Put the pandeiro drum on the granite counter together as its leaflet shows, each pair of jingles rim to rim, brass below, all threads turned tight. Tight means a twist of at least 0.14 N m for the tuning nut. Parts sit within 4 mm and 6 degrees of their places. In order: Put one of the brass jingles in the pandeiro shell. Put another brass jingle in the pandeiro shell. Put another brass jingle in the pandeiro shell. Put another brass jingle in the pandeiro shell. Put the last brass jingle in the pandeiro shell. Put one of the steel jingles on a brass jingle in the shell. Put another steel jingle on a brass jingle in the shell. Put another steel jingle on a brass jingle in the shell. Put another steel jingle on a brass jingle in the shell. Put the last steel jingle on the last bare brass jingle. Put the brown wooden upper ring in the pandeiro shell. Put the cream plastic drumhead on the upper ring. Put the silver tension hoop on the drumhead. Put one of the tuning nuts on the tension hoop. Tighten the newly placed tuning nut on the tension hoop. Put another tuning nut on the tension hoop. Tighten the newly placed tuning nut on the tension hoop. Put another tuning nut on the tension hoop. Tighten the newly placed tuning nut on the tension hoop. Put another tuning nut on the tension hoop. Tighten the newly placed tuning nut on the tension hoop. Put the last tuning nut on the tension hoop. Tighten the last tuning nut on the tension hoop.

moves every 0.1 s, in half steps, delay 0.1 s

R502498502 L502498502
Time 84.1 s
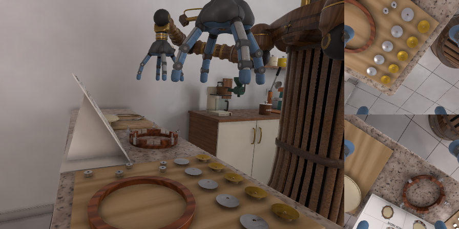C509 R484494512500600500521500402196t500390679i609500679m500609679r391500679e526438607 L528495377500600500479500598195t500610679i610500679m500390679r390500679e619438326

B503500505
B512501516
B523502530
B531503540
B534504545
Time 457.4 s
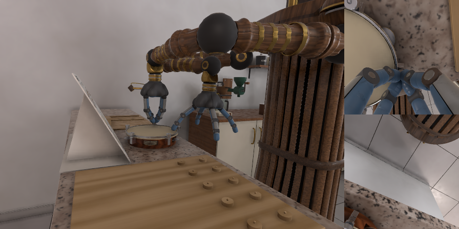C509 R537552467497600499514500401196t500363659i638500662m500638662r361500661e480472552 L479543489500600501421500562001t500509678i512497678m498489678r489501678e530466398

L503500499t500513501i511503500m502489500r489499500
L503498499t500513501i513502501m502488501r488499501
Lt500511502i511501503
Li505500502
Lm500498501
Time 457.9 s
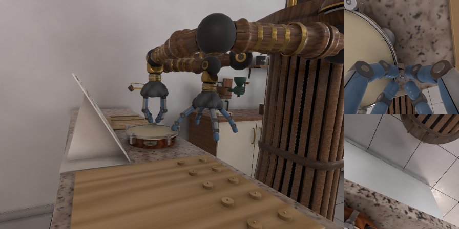C509 R537552467497600499514500401196t500363659i638500662m500638662r362500661e480472552 L479544489500600500422500562024t500522678i523500678m500479678r478500678e530466398

hold
L503496499
L503488499500494500500
L502476496500486500500
L504462486500484500500
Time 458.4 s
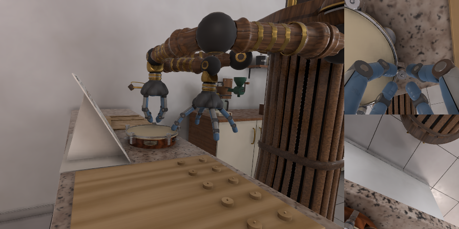C509 R537552467497600499514500401196t500363659i638500662m500638662r362500661e480472552 L479542489500600500420500560028t500524679i524500679m500476679r476500679e530466397

L506454472500484500500e504476480
L508462442500482500500e513476455
L508474416500482500500e523482432
L509482399500484500500
L512480396501484498500
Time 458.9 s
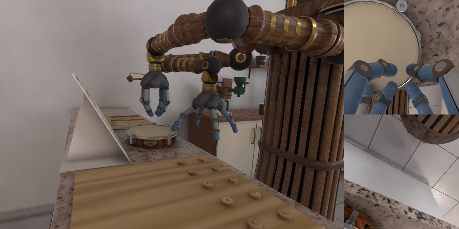C509 R537552467497600499514500401196t500363659i638500662m500638662r361500661e480472552 L480533474499600500411499545028t500524679i524500679m500476679r476500679e533460386

L518480399501484498500e537492420
L523482401498484499500e543486421
R506496502 L528482401498484499500e545486426
R504482502 L534482401499484497500e550498426
R502462501 L538478403501482498500e558494423
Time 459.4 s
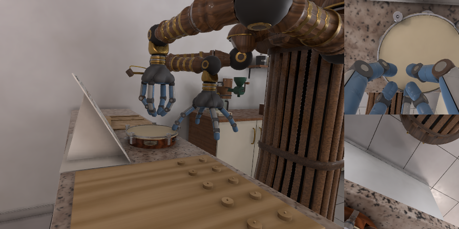C509 R537551467498600499514500401196t500363659i638500662m500638662r365500664e480471552 L486527446499600500405499531028t500524679i524500679m500476679r476500679e545457363

R498448504r502500501 L541480405501482498500e559488430
R482442521r495500497 L545478406498484499500
R460444542r493500495 L547480407498484499500
R445454557r493500496 L546480409499484497500e571490437
R435464563 L545480411499484497500e574490440
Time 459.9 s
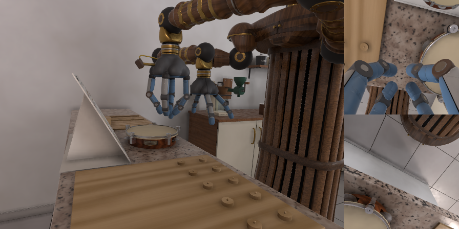C509 R531537473500600499515499401196t500363659i638500662m500638662r365500663e482463563 L498522419499600501401499515028t500524679i524500679m500476679r476500679e564454341

R434470567r498500499 L547480411499484497500e573492447
R436472568 L546482413499482497500e574496451
R438472571 L540484424498482499500e564492463
R440474572 L532486437500484500500e554496471
R441476575 L524490456501484498500e536494483
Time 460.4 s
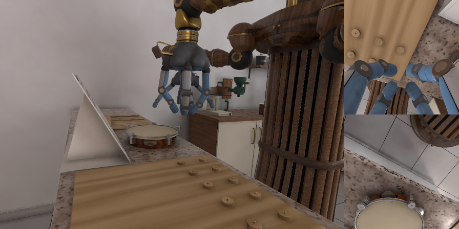C509 R513529493501600499515499401196t500363659i638500662m500638662r362500662e495458593 L509517396499600500400499498028t500524679i524500679m500476679r476500679e585451326

R444478578 L517494470499484497500e519498491
R446480579 L508496486e509500495
R446482579
R448482580
R450482581e555496548
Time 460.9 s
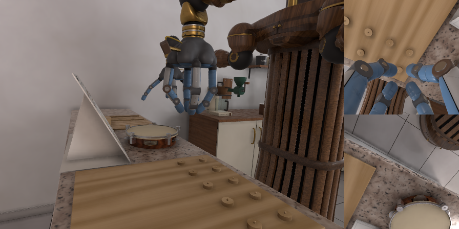C509 R496523515501600499515499401196t500363659i638500662m500638662r362500662e513457616 L512516390500600500401500490028t500524679i524500679m500476679r476500679e592450323

R450482579e550492539 L503500499
R451482577e545496533
R458484567e536500527
R466488553e525500517
R478490536e514494508
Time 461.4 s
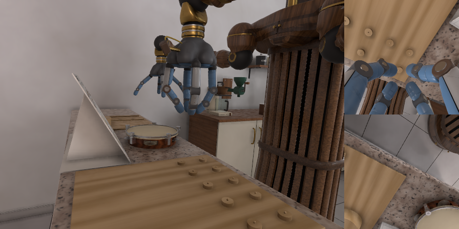C509 R483519535501600499515499401196t500363659i638500662m500638662r362500662e529457628 L512516391500600500401500490028t500524679i524500679m500476679r476500679e592450323

R485492524
hold
R501498503
hold
hold
hold
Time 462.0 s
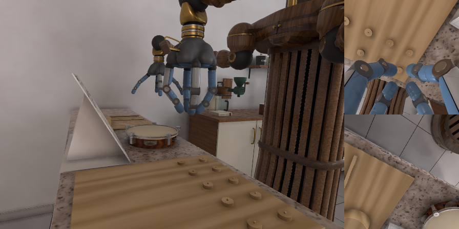C509 R480518540500600500514500401196t500363659i638500662m500638662r362500662e532456630 L512516391500600500401500490028t500524679i524500679m500476679r476500679e592450323

hold
hold
L504500500
hold
hold
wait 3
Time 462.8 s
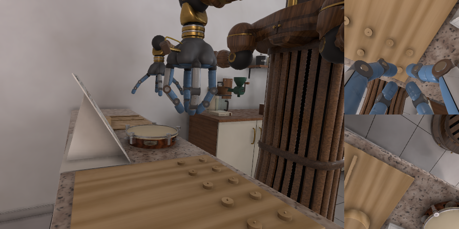C509 R480518540500600500514500401196t500363659i638500662m500638662r362500662e532456630 L512516391500600500401500490028t500524679i524500679m500476679r476500679e592450323

hold
hold
hold
hold
hold
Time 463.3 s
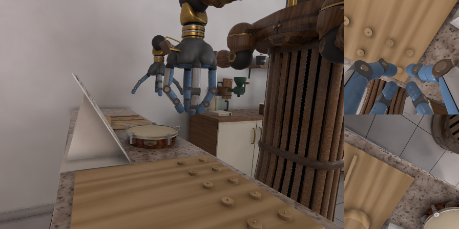C509 R480518540500600500514500401196t500363659i638500662m500638662r362500662e532456630 L512516391500600500401500490028t500524679i524500679m500476679r476500679e592450323

done
